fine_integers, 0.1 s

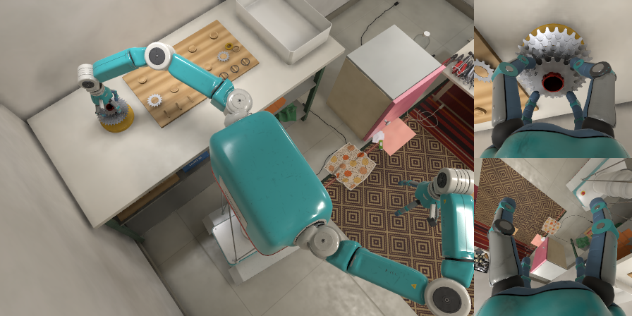R 375 -304 283, 0 0 -100, 0 100 0, 126, tips 0 -73 123, 72 0 123, 0 72 123, -72 0 123. L -364 643 99, 1 -1 -100, -84 -54 0, 71, tips 0 42 124, 42 0 123, 0 -42 123, -42 0 123. Base. Camera -237 -268 1332, 17 33 -93, 87 -49 -1
37516,-30440,28251,-39,-31416,-23,12610,0,-7258,12321,7239,0,12327,0,7240,12327,-7241,0,12327,-36404,64319,9870,27578,-14994,218,7093,0,4186,12355,4194,0,12335,0,-4247,12329,-4241,0,12267,0,0,0

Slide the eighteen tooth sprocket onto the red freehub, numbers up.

37500,-30445,28254,-39,-31407,-24,12610,0,-7253,12323,7235,0,12329,0,7235,12329,-7235,0,12329,-36413,64304,9626,27578,-14991,220,6772,0,4016,12279,4094,0,12335,0,-4147,12329,-4141,0,12267,0,0,-1
